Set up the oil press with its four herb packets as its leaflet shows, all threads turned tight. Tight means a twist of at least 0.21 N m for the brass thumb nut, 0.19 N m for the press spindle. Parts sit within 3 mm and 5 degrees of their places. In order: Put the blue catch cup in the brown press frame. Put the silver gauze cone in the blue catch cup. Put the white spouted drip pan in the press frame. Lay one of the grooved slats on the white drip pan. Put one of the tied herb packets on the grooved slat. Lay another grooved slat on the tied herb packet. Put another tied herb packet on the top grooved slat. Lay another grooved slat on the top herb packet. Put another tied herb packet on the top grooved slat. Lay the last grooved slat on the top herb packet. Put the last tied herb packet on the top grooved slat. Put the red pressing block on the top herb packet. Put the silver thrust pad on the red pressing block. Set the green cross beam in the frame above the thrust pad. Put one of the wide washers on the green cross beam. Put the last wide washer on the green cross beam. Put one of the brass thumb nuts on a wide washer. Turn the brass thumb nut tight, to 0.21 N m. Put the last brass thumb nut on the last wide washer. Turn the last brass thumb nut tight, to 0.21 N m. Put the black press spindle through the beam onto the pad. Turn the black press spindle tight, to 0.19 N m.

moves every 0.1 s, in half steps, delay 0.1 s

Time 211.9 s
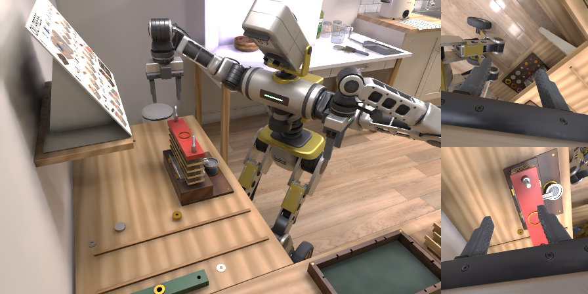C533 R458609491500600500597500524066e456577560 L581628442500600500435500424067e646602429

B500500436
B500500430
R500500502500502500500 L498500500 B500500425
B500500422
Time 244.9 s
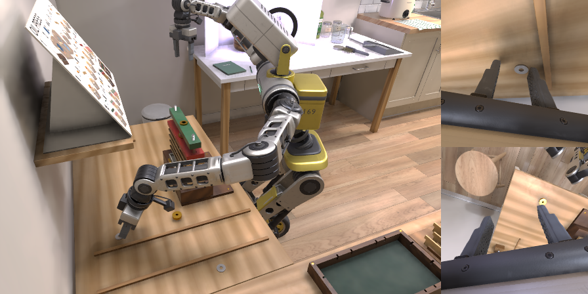C533 R464609590500600500582500442066e515578636 L436677410469595505485500401042e521610412

L504502500493500462500
L504502500495500468500
L504502498495500474500
L502500498498500484500
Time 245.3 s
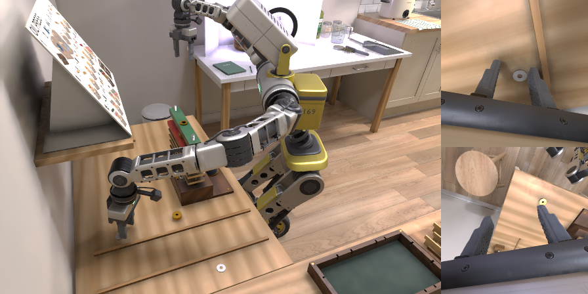C533 R464609590500600500582500442066e515578636 L436677410495600501485501401042e508610421

L502500500
hold
L500500500
L496500500
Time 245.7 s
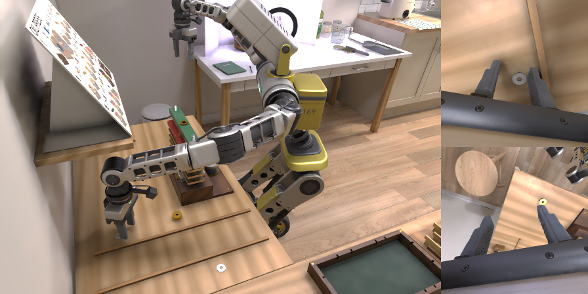C533 R464609590500600500582500442066e515578636 L437677410500600501485501401042e507610422

L486498498
L476496497
L474500491
L476504487
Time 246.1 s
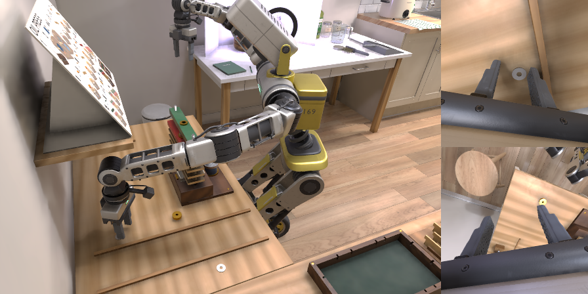C533 R464609590500600500582500442066e515578636 L433677409500600501485501401042e502612427

L486502488
hold
hold
hold
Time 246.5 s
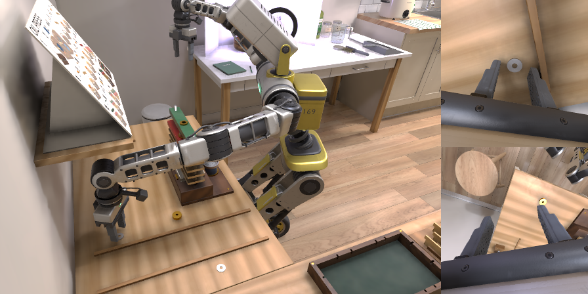C533 R464609590500600500582500442066e515578636 L431677408500600501485501401042e499614430

L498510500498500500500
L498518500
L500518498
L500514498
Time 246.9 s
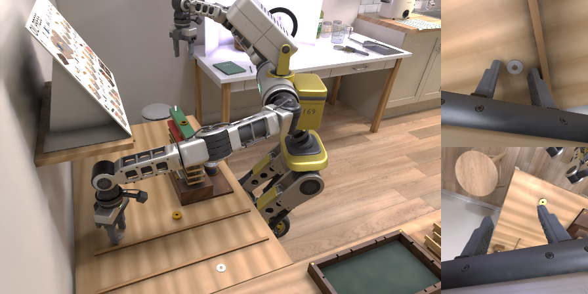C533 R464609590500600500582500442066e515578636 L431680408500600500485500401042e499614430

L500508500
hold
L500500500500500500473
hold
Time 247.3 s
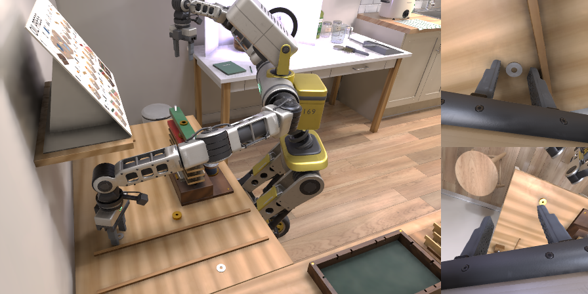C533 R464609590500600500582500442066e515578636 L431681407500600500485500401035e499615430

hold
hold
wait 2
L510486506500494500490
L524472511500488500500
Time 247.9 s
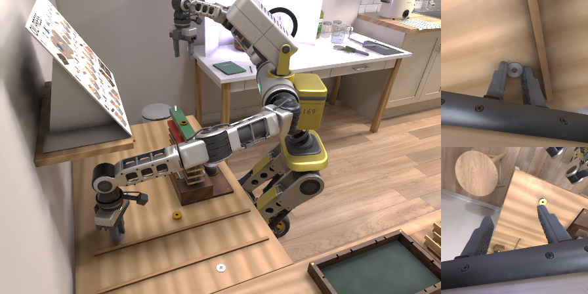C533 R464609590500600500582500442066e515578636 L431680408500600500486500401022e500614429

L546468517500480500500
L563472526500474500500
L571478530502472500500
L567482530502472500500
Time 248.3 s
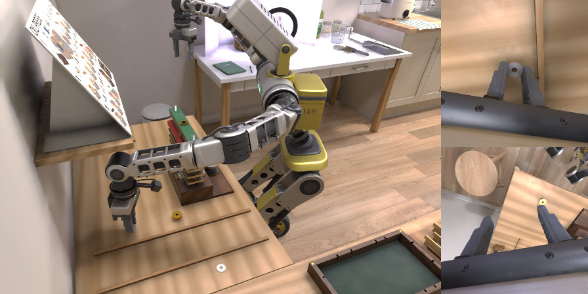C533 R464609590500600500582500442066e515578636 L443674413499600499504499400022e515607416

L559488526500474498500
L545492521500480498500
L543488519502480498500
L559478524502470498500
